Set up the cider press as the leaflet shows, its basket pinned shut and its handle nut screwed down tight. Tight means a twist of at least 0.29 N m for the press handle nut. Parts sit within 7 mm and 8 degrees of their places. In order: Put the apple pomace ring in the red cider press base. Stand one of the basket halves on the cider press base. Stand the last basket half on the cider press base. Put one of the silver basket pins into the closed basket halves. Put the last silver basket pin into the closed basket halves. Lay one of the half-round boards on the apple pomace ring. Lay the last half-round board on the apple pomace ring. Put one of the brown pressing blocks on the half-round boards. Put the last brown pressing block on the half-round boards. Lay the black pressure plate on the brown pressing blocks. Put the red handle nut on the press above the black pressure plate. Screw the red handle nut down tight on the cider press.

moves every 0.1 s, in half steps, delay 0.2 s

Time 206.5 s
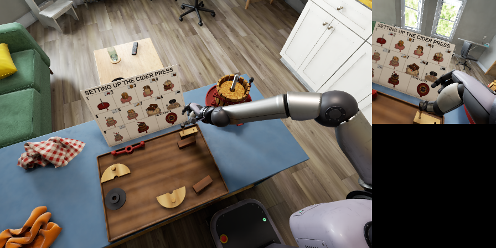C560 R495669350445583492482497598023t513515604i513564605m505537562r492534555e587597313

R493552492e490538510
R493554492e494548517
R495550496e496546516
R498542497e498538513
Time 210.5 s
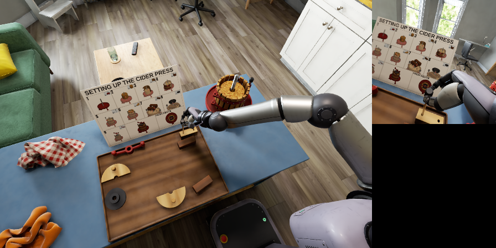C560 R494671349445583492481497598007t513527604i513553605m506538552r492536547e587601314

R499482498
hold
hold
hold
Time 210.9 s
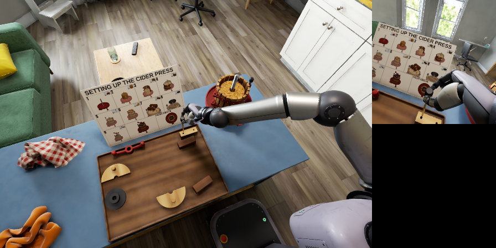C560 R494668349445583492481497598007t513527604i513553605m506538552r492536547e588599314

R513488511500504500500
R527476523498508501500
R547458542498514501500
R563446553498518501500
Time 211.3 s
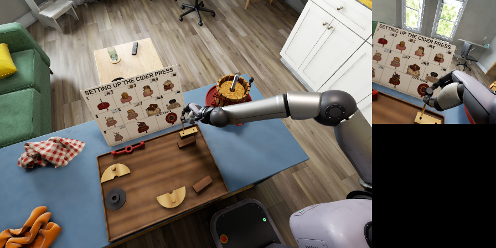C560 R495667351445583493483497598007t513527604i513553605m506538552r492536547e589597314

R574436564498522501500
R578432566498524501500
R580430569498524501500
R580430569498524501500
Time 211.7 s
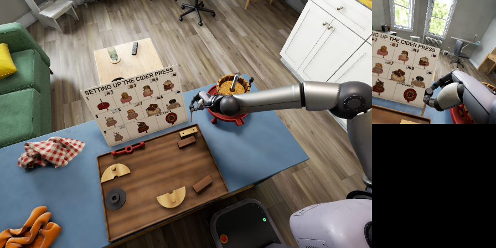C560 R507657362444583499495498600007t513527604i513553605m506538552r492536547e598591316

R578430570498524501500t502508498r500501499
R578430570498524501500
R574432568498522501500
R570438561498520501500
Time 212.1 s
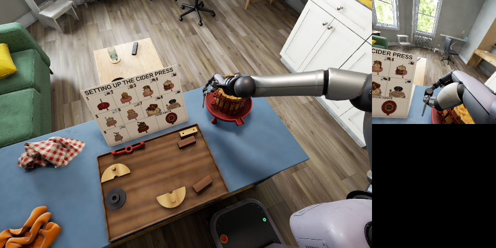C560 R522644376443582507511499599007t513527604i513553605m506538552r492537547e608586317

R556450549498516501500
R541462534500512500500
R523476519500508500500
hold
